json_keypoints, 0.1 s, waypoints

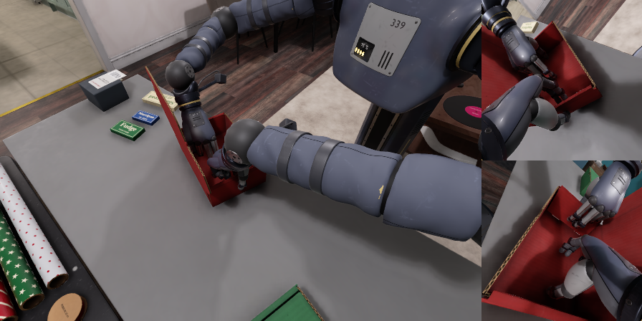R 519 -137 17, 1 0 -100, 7 100 0, 75, tips 15 1 124, 24 91 125, 6 91 125, -10 40 66, -21 39 59. L 505 14 45, 0 14 -99, -5 99 14, 22, tips 15 -31 123, 24 -68 125, 6 -69 125, -10 -40 62, -21 -40 56. Base. Camera 644 337 526, -28 -59 -75, -88 47 -5
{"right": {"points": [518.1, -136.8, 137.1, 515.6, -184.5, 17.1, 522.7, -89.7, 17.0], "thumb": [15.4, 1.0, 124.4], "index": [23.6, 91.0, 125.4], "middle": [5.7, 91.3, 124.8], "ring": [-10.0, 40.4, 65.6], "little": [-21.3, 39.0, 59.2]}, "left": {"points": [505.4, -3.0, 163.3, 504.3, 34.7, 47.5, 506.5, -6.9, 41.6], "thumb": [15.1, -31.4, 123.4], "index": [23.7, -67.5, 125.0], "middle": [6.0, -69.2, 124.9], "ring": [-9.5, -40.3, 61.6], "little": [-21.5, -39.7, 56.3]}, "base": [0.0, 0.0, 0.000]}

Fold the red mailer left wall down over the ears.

{"right": {"points": [518.0, -140.0, 179.8, 514.3, -188.0, 59.9, 521.2, -92.2, 59.8], "thumb": [15.6, 1.0, 124.4], "index": [23.8, 90.5, 125.3], "middle": [7.1, 90.2, 125.8], "ring": [-10.0, 40.4, 64.8], "little": [-20.8, 39.0, 58.8]}, "left": {"points": [507.3, 0.1, 157.3, 505.6, 30.6, 40.4, 507.0, 2.5, 36.5], "thumb": [15.4, -32.7, 123.1], "index": [23.5, -64.6, 124.6], "middle": [6.6, -67.8, 123.8], "ring": [-9.6, -40.3, 64.3], "little": [-21.1, -39.7, 57.7]}}
